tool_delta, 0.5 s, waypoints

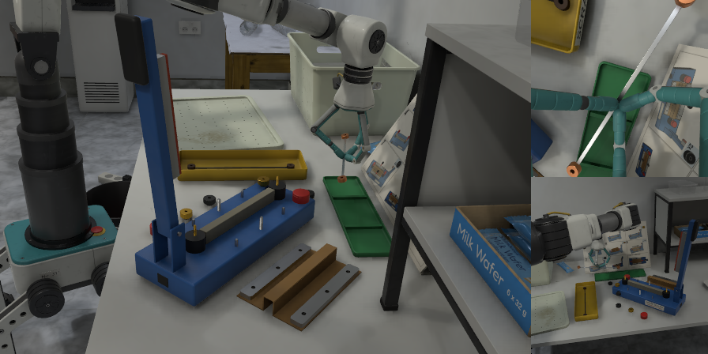R 200 529 1103, -2 100 2, 99 2 -15, 1, tips 0 -8 168, 5 4 167, -6 4 167. Base. Camera 1282, 2 45 89, 100 -4 0

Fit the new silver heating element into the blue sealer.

R420443455509502519499t500502498i498499498m503498499 B500500500
